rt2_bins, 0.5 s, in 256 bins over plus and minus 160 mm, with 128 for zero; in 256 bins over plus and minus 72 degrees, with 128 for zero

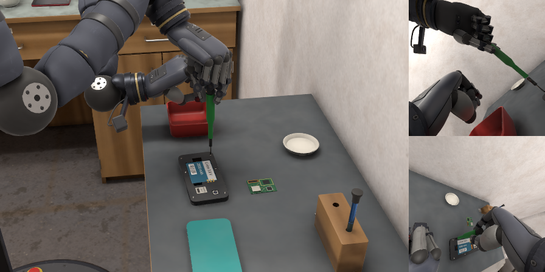R 460 -37 1019, 2 -14 -99, 94 -33 7, 2, tips 15 35 124, 16 59 125, 6 45 63, -10 43 56, -22 42 50. L 460 77 962, 84 25 -49, -51 3 -86, 0, tips 21 -44 80, 18 -48 125, 6 -43 74, -10 -40 67, -22 -39 60. Base. Camera 509 -868 1489, -6 83 -56, 100 7 -1

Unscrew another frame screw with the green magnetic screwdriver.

0 128 128 128 128 128 185 255 128 128 128 128 128 128 128 128 128 128 128 128 128 128 128 128 128 128 128 128 128 255 128 128 128 128 128 128 128 128 128 128 128 128 128 128 128 128 128 128
